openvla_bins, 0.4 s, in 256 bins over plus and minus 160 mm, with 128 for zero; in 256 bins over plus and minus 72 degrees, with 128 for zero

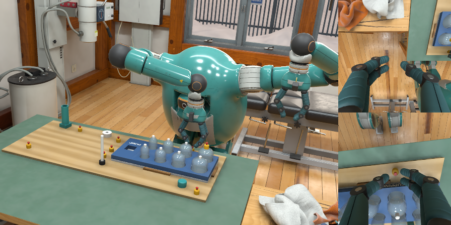R 89 113 1481, -5 93 36, 92 19 -35, 24, tips 0 -20 145, 12 20 146, -12 20 146. L 403 6 1282, -6 93 35, -92 -19 34, 24, tips 0 21 146, 12 -20 147, -12 -20 147. Base. Camera 690, 6 -93 -36

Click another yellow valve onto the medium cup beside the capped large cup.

126 144 134 128 127 129 48 128 128 128 128 128 128 128 128 128 128 128 128 128 128 128 50 128 128 128 128 128 128 128 128 128 128 128 128
